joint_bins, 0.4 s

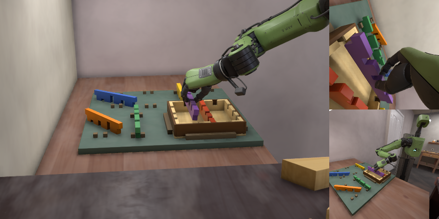R joints -17 63 131 -114 50, 312 -500 105, -37 -57 -73, 74 -66 14, 0, tips 23 40 125, 24 64 125, 6 43 74, -10 41 66. Torso joints 653. Base. Camera 1292 380 483, -67 -68 -30, -71 70 -1

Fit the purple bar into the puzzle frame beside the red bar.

132 119 119 133 116 0 128 128 128 128 128 128 128 128 128 128 128 128 128 128 128 128
